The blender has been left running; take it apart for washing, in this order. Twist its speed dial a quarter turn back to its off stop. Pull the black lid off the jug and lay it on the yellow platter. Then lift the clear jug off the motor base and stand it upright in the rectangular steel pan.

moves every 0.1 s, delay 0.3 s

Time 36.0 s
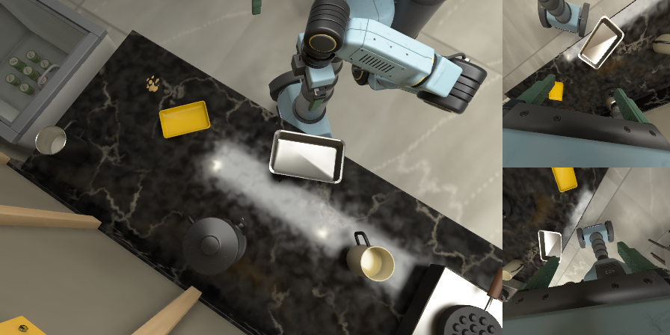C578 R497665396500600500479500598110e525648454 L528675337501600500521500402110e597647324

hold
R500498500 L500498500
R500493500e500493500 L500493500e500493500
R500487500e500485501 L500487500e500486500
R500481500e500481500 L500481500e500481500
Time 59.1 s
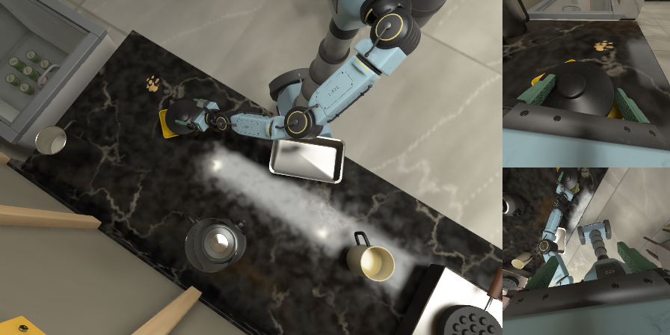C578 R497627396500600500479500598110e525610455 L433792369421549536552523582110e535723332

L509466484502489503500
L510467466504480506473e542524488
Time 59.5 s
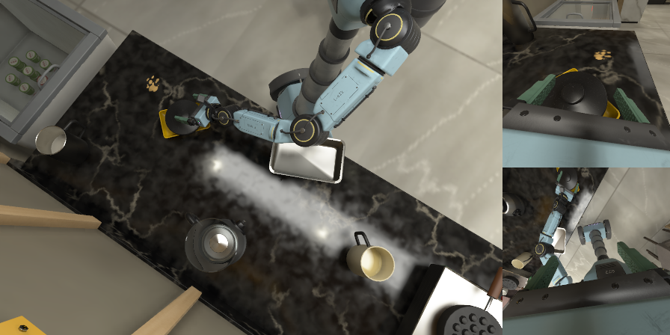C578 R497627396500600500479500598110e525610455 L434780369418547533547523585102e539721326

L515470445505471510500
L516471444505471509488
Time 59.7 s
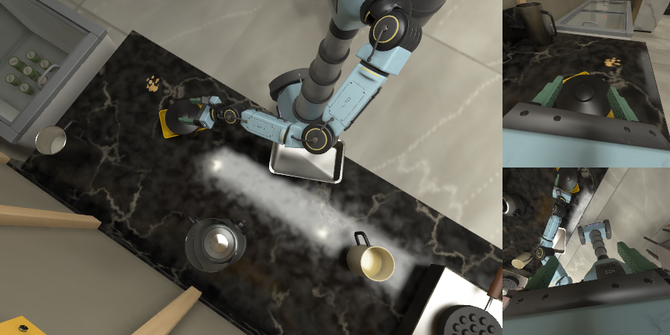C578 R497627396500600500479500598110e525610455 L436774360412543520531522592083e548726323

L517470443505472509500
L519469441504473509493e518514513
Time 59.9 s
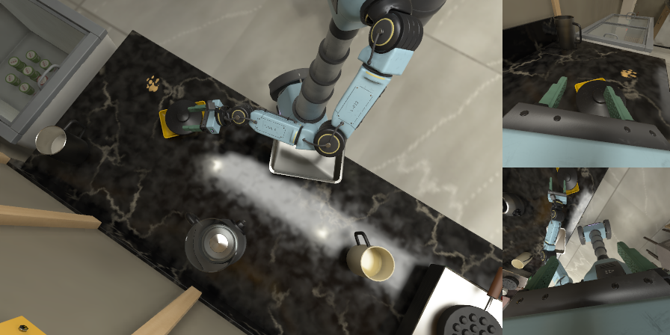C578 R498627396500600500479500598110e525610454 L439767349407536502510521597070e557732323

L520469442504475508500e514509508
L521469443504478507496e509503501
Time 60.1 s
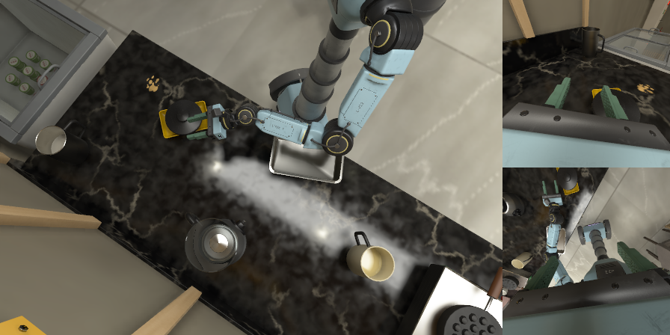C578 R497627396500600500479500598110e525610454 L443760337406530484488517598058e564737326

L521469443503481506500e507498494
L520470444503483505500e506494489
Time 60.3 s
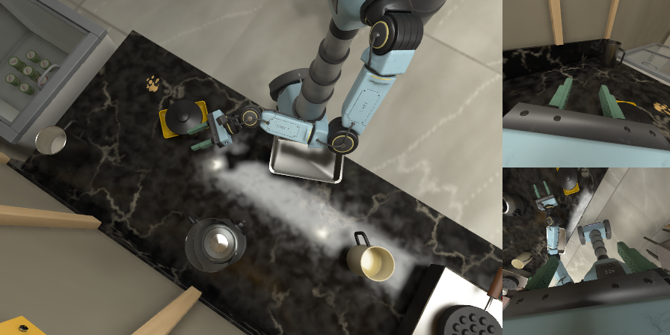C578 R497627396500600500479500598110e525610454 L447753325409525466469513594051e568740328

L520469446503486504500e505490486
L519468447502488503496e506488483
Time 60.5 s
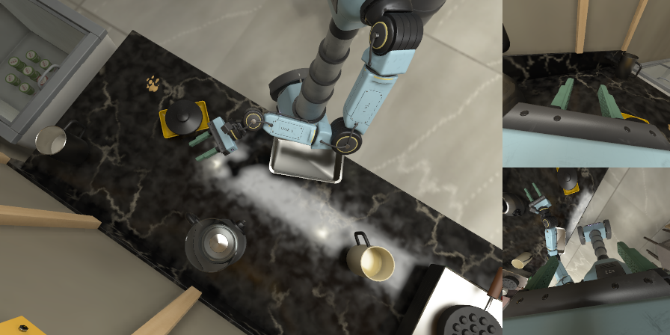C578 R497627396500600500479500598110e525610454 L451746312414521453454509588047e571740328

L519470449501490503500e505487483
L517473454501491503500
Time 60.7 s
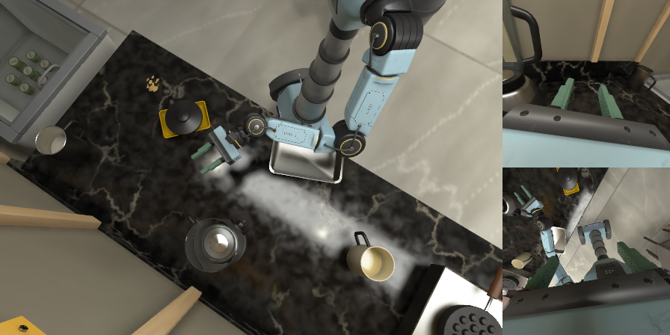C578 R497627396500600500479500598110e525611454 L455739300420520444444505583047e572739325

L513480465501493502500
L508487478501495501500
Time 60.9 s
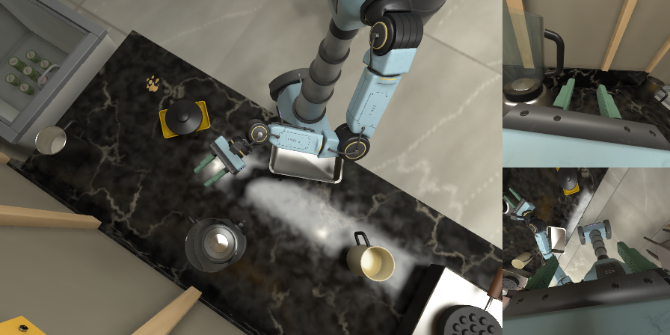C578 R497627396500600500479500598110e525610454 L458734292423519439439503579043e573736321

L504494489
L501498496500499501500
